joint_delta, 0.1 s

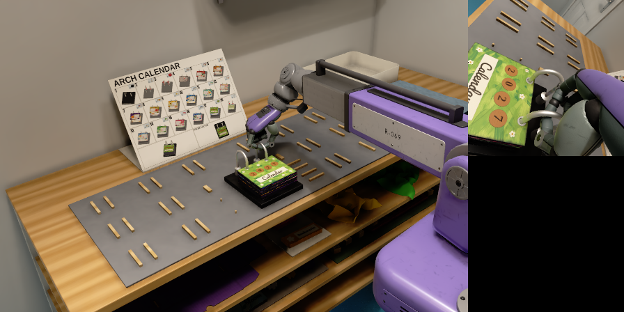R joints 14 85 171 37 -82 -87, 706 -45 87, 0 0 -100, 36 93 0, 0, tips 17 41 103, 21 52 102, 7 33 75, -8 30 70, -17 30 62. Torso joints 687. Base. Camera -208 730 785, 69 -51 -51, -62 -78 -6

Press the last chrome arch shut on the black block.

R499498500500502499500t501501499i499499499m500500503r500500499l501500501 B500500500
